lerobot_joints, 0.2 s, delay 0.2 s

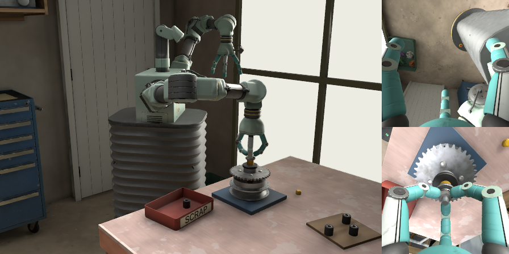R joints 123 61 -124 111 -107 97 -133, 435 -354 167, 0 0 -100, 84 -54 0, 20, tips 0 -18 132, 16 8 133, -15 9 132. L joints -8 136 44 120 -71 107 -72, 291 248 398, 0 0 -100, 0 -100 0, 142, tips 0 82 147, 71 -41 147, -71 -41 147. Torso joints 315. Base. Camera 442 -1701 636, -16 95 -26, 99 17 0
{"right_j1.pos": 123.1, "right_j2.pos": 61.3, "right_j3.pos": -123.8, "right_j4.pos": 111.2, "right_j5.pos": -106.6, "right_j6.pos": 97.1, "right_j7.pos": -132.9, "right_grip.pos": 14, "right_thumb_x.pos": 0.0, "right_thumb_y.pos": -18.1, "right_thumb_z.pos": 132.2, "right_index_x.pos": 16.3, "right_index_y.pos": 7.9, "right_index_z.pos": 132.6, "right_middle_x.pos": -14.6, "right_middle_y.pos": 9.3, "right_middle_z.pos": 131.8, "left_j1.pos": -8.2, "left_j2.pos": 135.7, "left_j3.pos": 44.5, "left_j4.pos": 120.4, "left_j5.pos": -70.6, "left_j6.pos": 107.2, "left_j7.pos": -72.3, "left_grip.pos": 100, "left_thumb_x.pos": 0.0, "left_thumb_y.pos": 82.0, "left_thumb_z.pos": 146.6, "left_index_x.pos": 71.1, "left_index_y.pos": -41.0, "left_index_z.pos": 146.5, "left_middle_x.pos": -71.1, "left_middle_y.pos": -41.0, "left_middle_z.pos": 146.5, "t1.pos": 314.5, "forward.pos": 0.0, "left.pos": 0.0, "turn_left.pos": 0.0}

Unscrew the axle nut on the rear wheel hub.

{"right_j1.pos": 119.3, "right_j2.pos": 62.5, "right_j3.pos": -118.4, "right_j4.pos": 111.2, "right_j5.pos": -109.1, "right_j6.pos": 100.4, "right_j7.pos": -78.5, "right_grip.pos": 15, "right_thumb_x.pos": 0.0, "right_thumb_y.pos": -18.2, "right_thumb_z.pos": 132.1, "right_index_x.pos": 17.3, "right_index_y.pos": 8.9, "right_index_z.pos": 132.6, "right_middle_x.pos": -16.3, "right_middle_y.pos": 9.4, "right_middle_z.pos": 131.2, "left_j1.pos": -8.2, "left_j2.pos": 135.7, "left_j3.pos": 44.5, "left_j4.pos": 120.4, "left_j5.pos": -70.6, "left_j6.pos": 107.1, "left_j7.pos": -72.2, "left_grip.pos": 100, "left_thumb_x.pos": 0.0, "left_thumb_y.pos": 82.0, "left_thumb_z.pos": 146.6, "left_index_x.pos": 71.1, "left_index_y.pos": -41.0, "left_index_z.pos": 146.5, "left_middle_x.pos": -71.1, "left_middle_y.pos": -41.0, "left_middle_z.pos": 146.5, "t1.pos": 314.6, "forward.pos": -0.2, "left.pos": -0.1, "turn_left.pos": 0.0}
